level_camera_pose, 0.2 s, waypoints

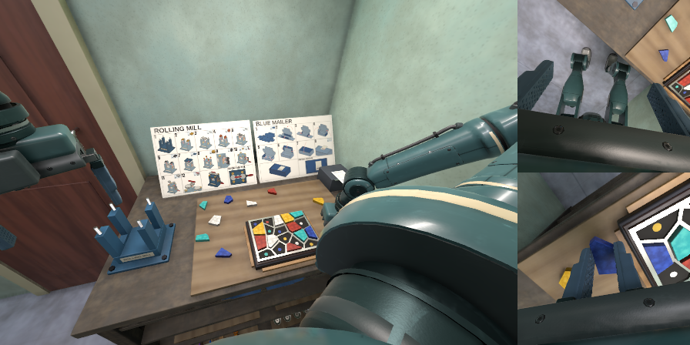R 232 458 315, 0 100 0, -100 0 8, 24. L -286 198 174, 0 100 0, 75 0 66, 110. Base. Head -41 35. Camera 534, 0 57 82, 100 0 0
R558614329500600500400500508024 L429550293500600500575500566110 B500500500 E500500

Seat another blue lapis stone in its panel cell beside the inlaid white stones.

R549606331500600500406500534000 L428550293
